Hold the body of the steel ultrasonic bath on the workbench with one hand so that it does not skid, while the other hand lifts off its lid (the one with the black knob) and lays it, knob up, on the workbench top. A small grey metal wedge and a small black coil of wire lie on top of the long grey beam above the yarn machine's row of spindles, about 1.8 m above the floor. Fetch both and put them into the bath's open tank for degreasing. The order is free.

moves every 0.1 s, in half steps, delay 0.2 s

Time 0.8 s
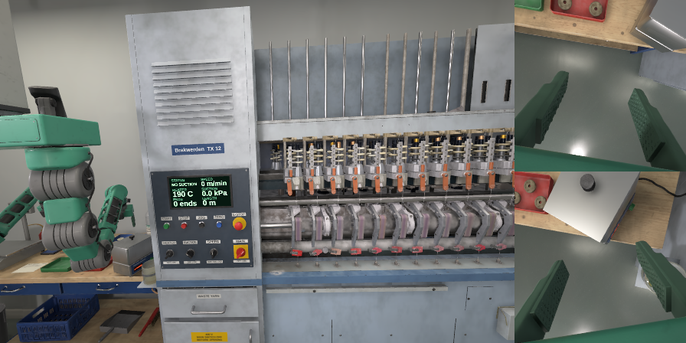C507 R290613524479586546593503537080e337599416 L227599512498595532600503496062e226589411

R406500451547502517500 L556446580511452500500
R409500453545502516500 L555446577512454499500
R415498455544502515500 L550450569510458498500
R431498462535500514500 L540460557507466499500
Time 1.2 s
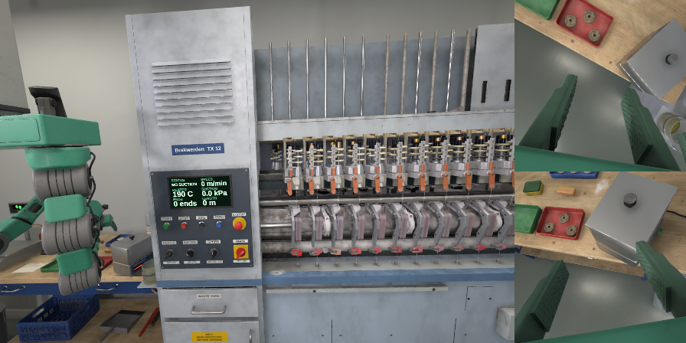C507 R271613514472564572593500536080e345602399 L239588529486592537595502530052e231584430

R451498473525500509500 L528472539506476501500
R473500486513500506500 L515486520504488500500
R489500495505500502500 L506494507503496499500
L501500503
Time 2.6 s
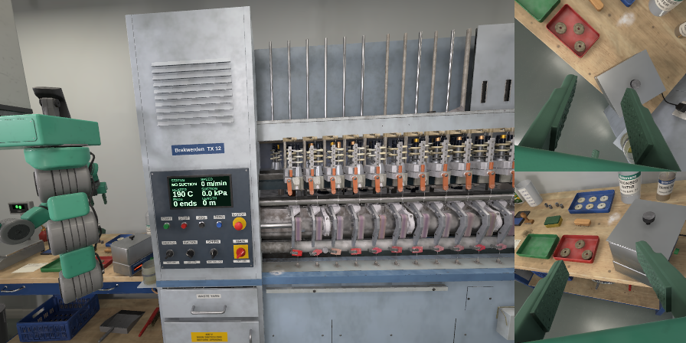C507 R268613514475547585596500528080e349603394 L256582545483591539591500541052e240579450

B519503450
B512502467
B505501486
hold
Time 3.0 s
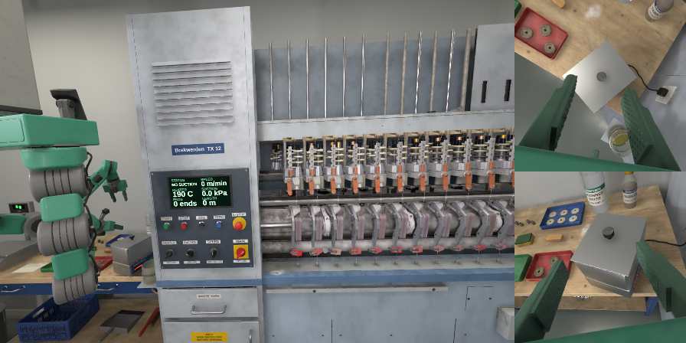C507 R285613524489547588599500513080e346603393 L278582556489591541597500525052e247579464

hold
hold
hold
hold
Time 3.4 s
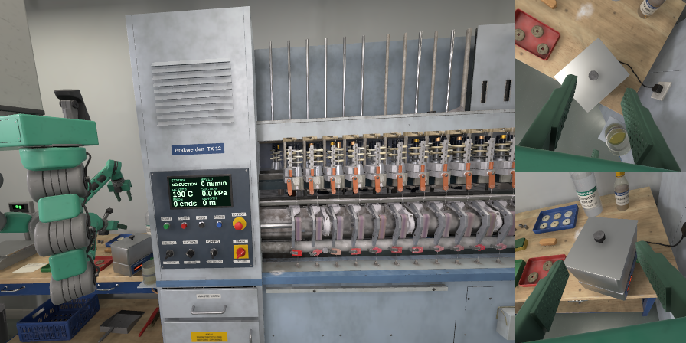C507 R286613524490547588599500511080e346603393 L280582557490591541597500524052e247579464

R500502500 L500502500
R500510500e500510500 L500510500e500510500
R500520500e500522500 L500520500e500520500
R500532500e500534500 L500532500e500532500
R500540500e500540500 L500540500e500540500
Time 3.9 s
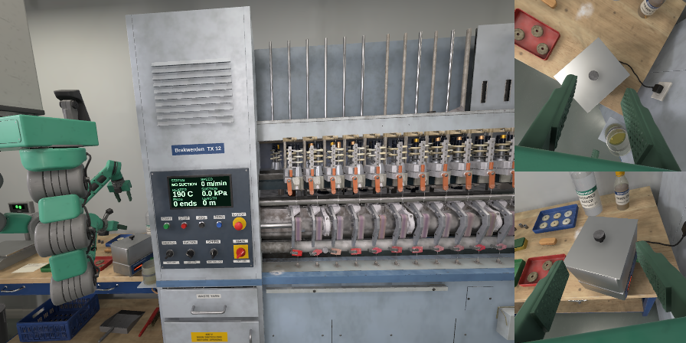C507 R286615524490547588599500511080e346605393 L280584557490591541597500524052e247581464

R500550500e500544498 L500550500e498548498
R500556500e502544498 L500556500e498550498
R500550500e500544498 L500550500e498548498
R500546500e500544500 L500544500e500544500
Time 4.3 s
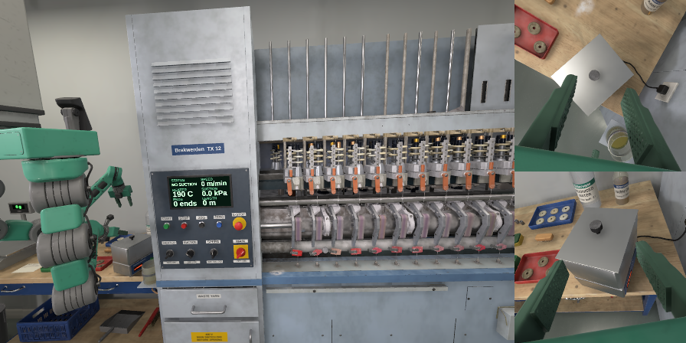C507 R286625524490547588599500511080e346613393 L280594557490591541597500524052e246590464

R500542500e500544500 L500540500e500542500
R500544500e500544500 L500544500e500544500
R500546500e500544500 L500546500e500546500
R500542500e500544500 L500542500e500544500
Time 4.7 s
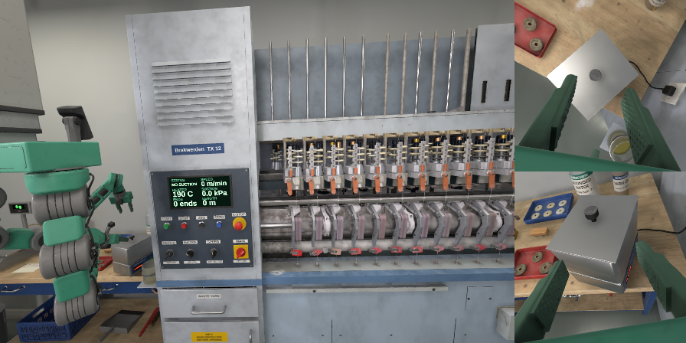C507 R286634524490547588599500511080e346622392 L280603557490591541597500524052e246599464

R500544500e500544500 L500544500e500544500
R500540500e500544500 L500542500e502542500
R500542500e500544500 L500542500e500542500
R500544500e500544500 L500542500e500544500
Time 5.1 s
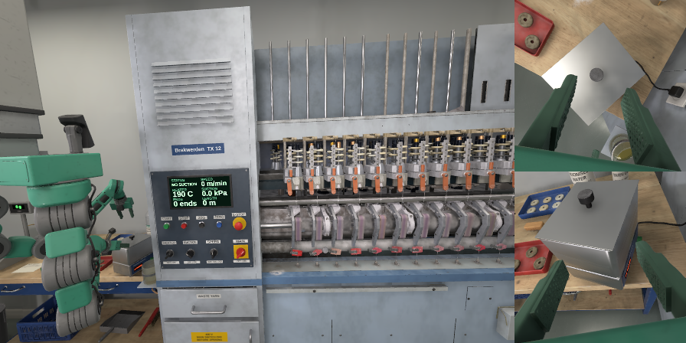C507 R286643524490547588599500511080e346631392 L280612557490591541597500524052e246608464

R500546500e500544500 L500544500e500544500
R500542500e500544500 L500542500e502544500
R500544500e500544500 L500544500e500544500
R500542500e500544500 L500544500e500544500
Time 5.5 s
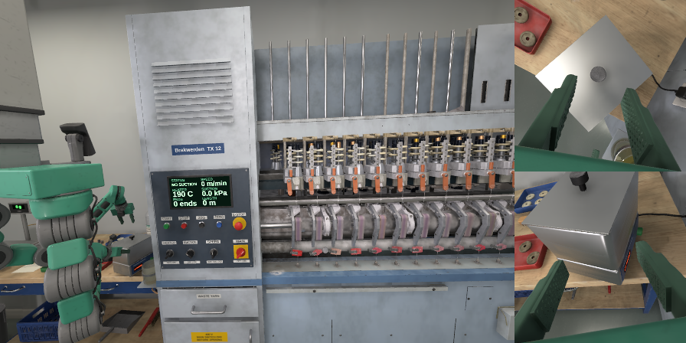C507 R286653524490547588599500511080e346640392 L280622557490591541597500524052e246617464

R500544500e500544500 L500544500e500544500
R500542500e500544500 L500542500e502544500
R500542500e500544500 L500540500e502542502
R500534500e500544502 L502534500e502538502
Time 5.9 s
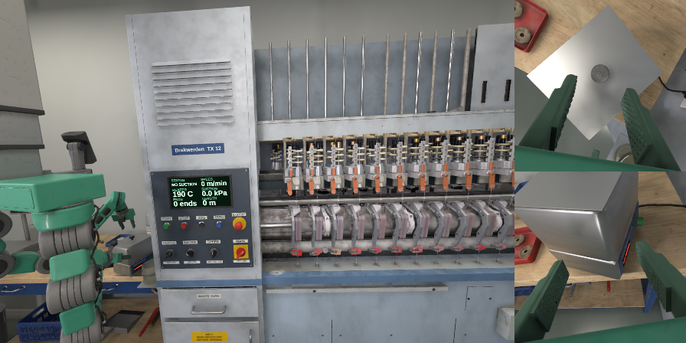C507 R286662524490547588599500511080e346649392 L280631557490591541597500524052e246626464

R500524500e500536502 L500524500e502528502
R500512500e500520502 L500514500e502516502
hold
hold
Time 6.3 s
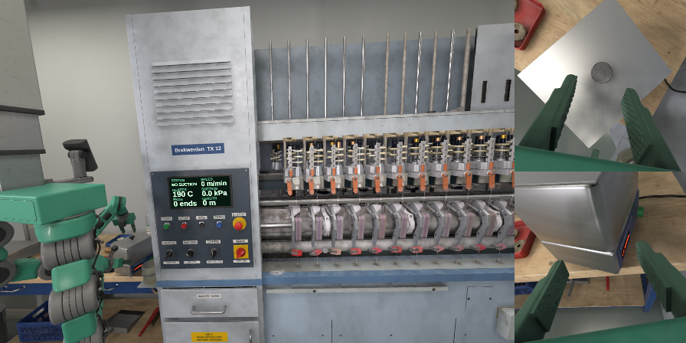C507 R286666524490547588599500511080e346657393 L280635557490591541597500524052e247632464

hold
hold
hold
R499502508 L499508504
R499504516 L499516508
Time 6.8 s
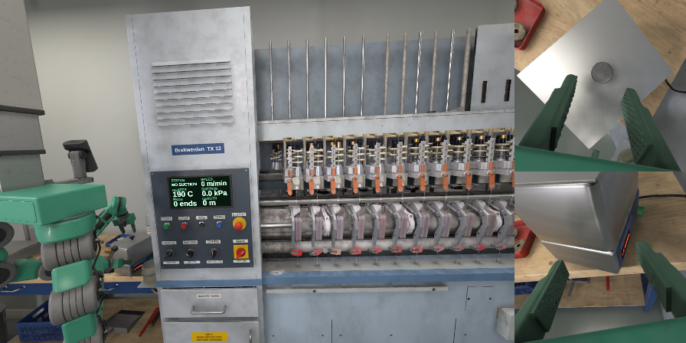C507 R286666524490547588599500511080e346656393 L280635557490591541597500524052e247632464

R499504530 L495530515
R497506542 L497540520
R495506550 L494548523
R496508548500500500464 L496546524
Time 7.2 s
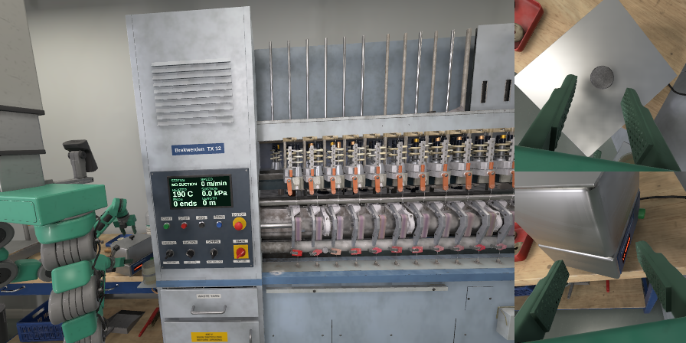C507 R286667530490547588599500511080e343657396 L279641560490591541597500524052e246635465

R497506538 L497538520
R497504526 L498528514
L497514506
L500504502
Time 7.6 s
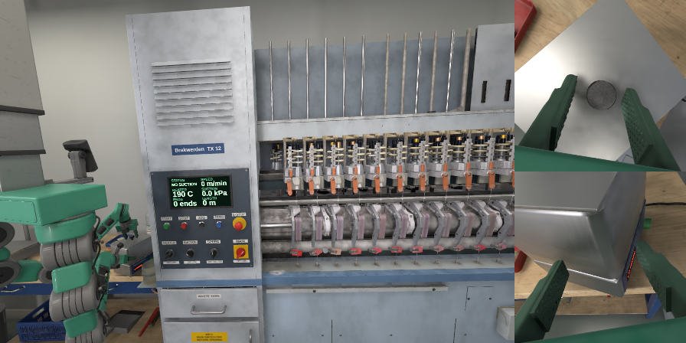C507 R285668538490547588599500511080e339657402 L278649564490591541597500524052e245637465

hold
L502500500500500500460
R504500503 L502500500500500500460
L502500500500500500460
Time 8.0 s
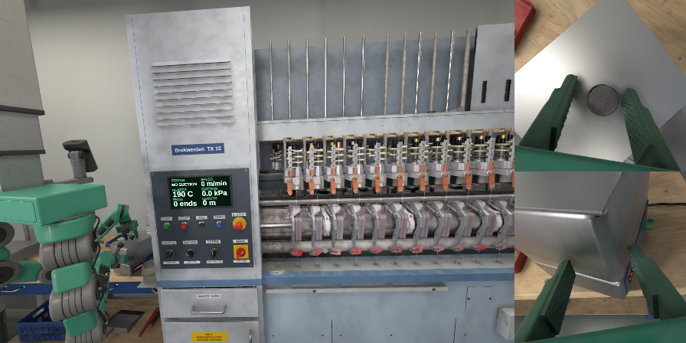C507 R285668538489547588599500512056e339657403 L278649564490591541597500524052e245637465

hold
hold
L499500504500500500460
L499500504500500500464
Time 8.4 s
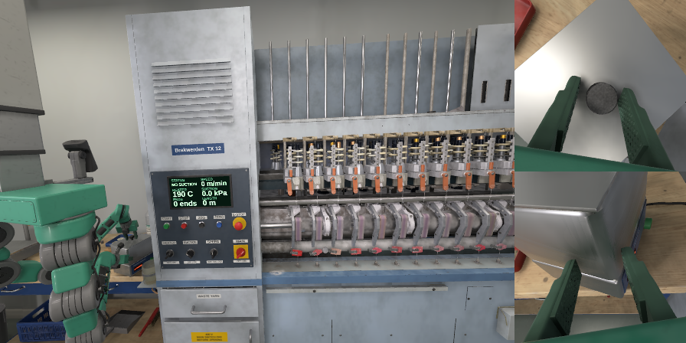C507 R285669537490547587599500512047e339657402 L279649563490591541597500524032e245637465

hold
hold
hold
hold
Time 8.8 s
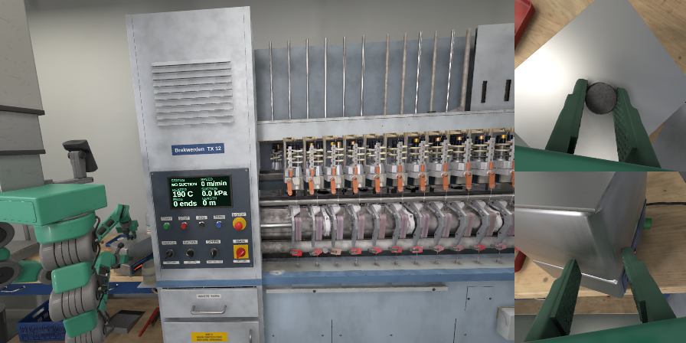C507 R285669537490547587599500512047e339657402 L279649564490591541597500524029e245637465

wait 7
L497498504
L497498506
hold
hold
hold
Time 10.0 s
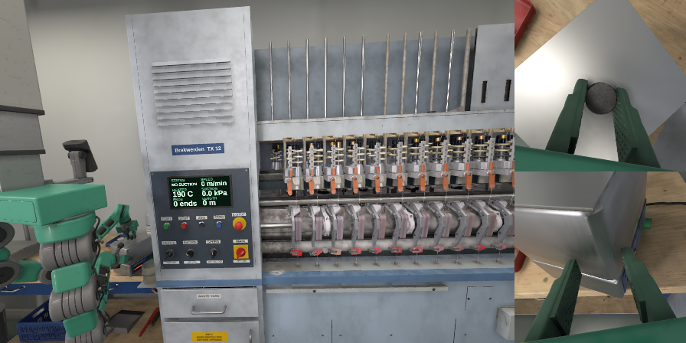C507 R285669537490547587599500512047e339657402 L278649564490591541597500524029e245637465

L500488502
L500478502
L499460508
L495452517500504500500
L484452536500508500500
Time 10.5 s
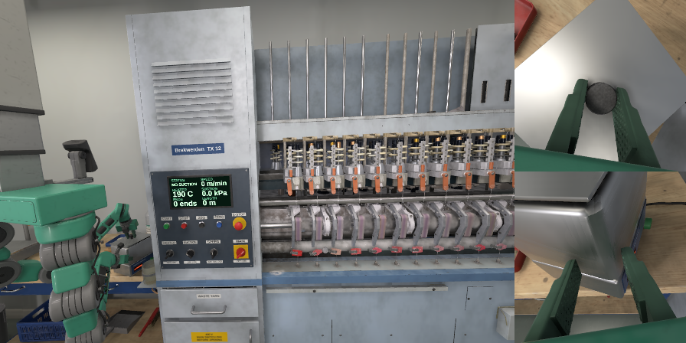C507 R285669537490547588599500512047e339657402 L278646564490591541597500524029e246636466

L470464556500512500500
L458478578502518500500
L454490591502522500500
L450496599502522500500
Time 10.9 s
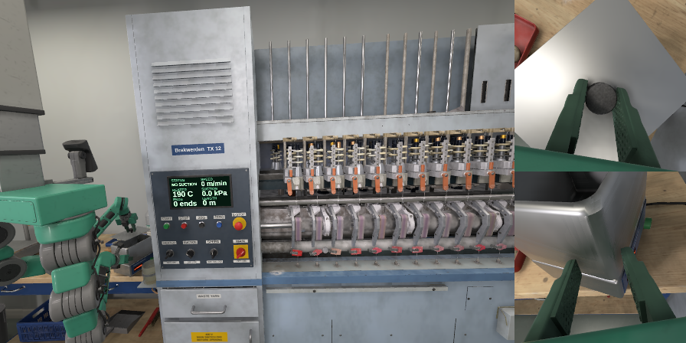C507 R285669537490547588599500512047e339657402 L273639574493591541599500516029e246630474

L448496601502522500500
L448500601502524500500
L451500597502524500500
L451502597502522500500
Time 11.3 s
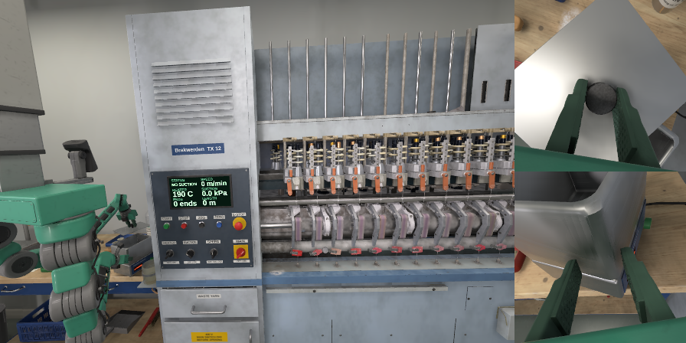C507 R286669537490547588599500511046e339657402 L263639594500591542600500500029e242624486

L451506593502522500500
L458524580502518500500
L469544562502514498500
L484574536
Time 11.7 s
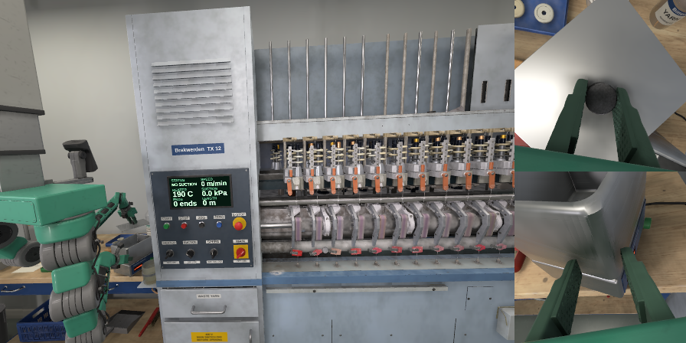C507 R286669537490547588599500511046e339657402 L253641612506591541599501485029e237615498

L491592517502504500500
L499608506
L499608504
L500610502
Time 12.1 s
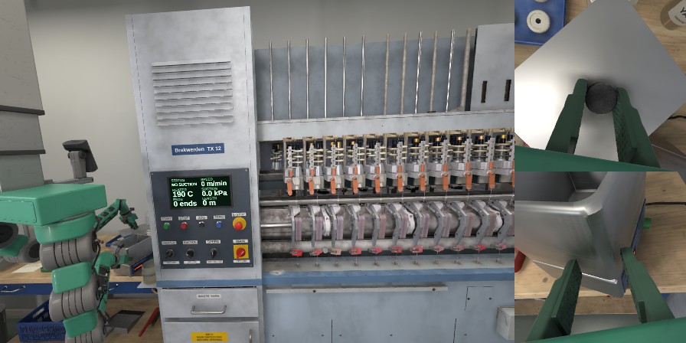C507 R286669537490547588599500511046e339657402 L251659616508591542598501481029e235618498

L500610502
L502604502
L502596502
L502584500
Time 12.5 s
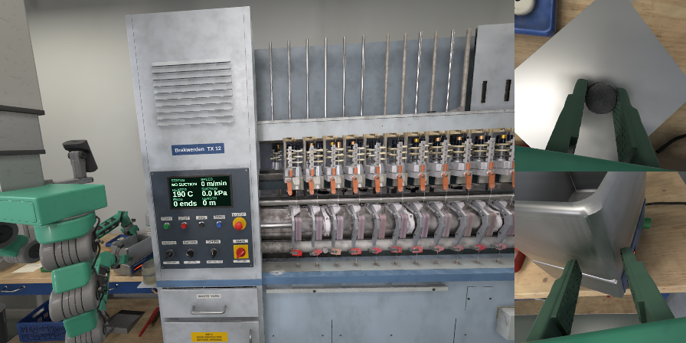C507 R286669537490547588599500511046e339657402 L251681617508591542598501481029e235623497

L500564502
L500544502
L500530502
L499518504
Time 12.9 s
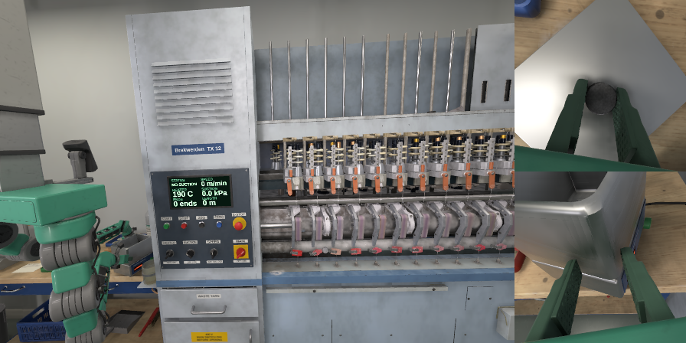C507 R286669537490547588599500511046e339657402 L251695616508591542598500481029e235623497

L499510504
L499502504
hold
hold
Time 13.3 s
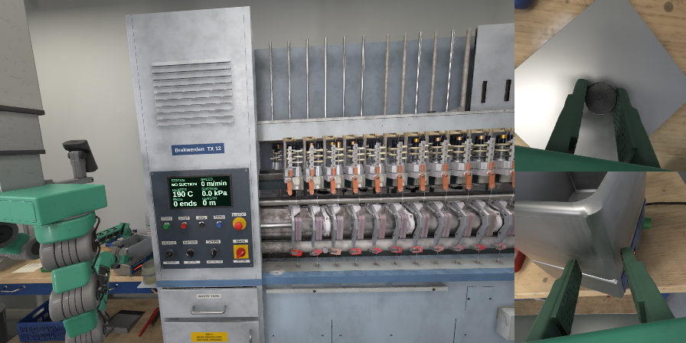C507 R286669537490547588599500511046e339657402 L251698617508591542598500481029e235623498

R499498504
hold
hold
hold
R500500502
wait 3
R500500500
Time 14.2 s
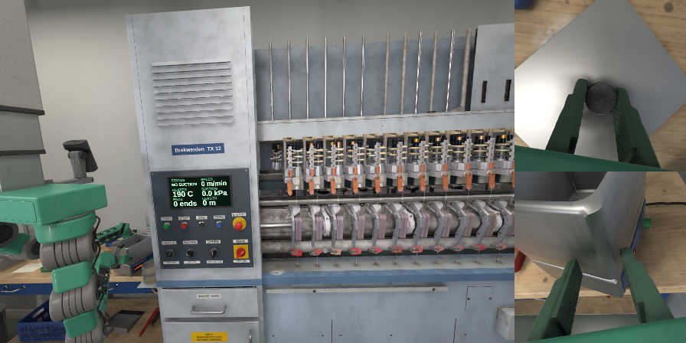C507 R286669537490547588599500511045e340657402 L251698617508591542598500481029e235623498

hold
hold
hold
R500500502500500500536 L500502502500500500521
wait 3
L500502500
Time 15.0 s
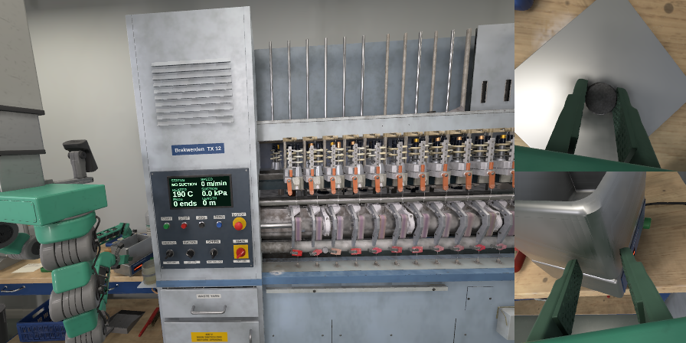C507 R286669537490547588599500511044e340657402 L251698617508591542598500481029e235623498

hold
hold
hold
hold
